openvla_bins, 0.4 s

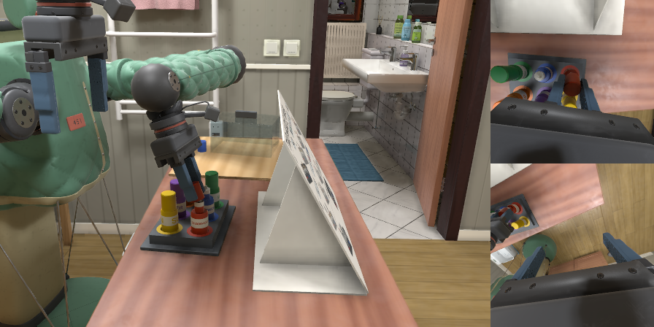R -221 -67 585, -1 94 34, -19 33 -93, 110. L -98 53 861, 32 92 22, -27 32 -91, 28. Camera 453, 1 -94 -34

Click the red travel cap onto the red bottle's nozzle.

128 128 128 128 128 128 255 132 130 128 134 122 144 0
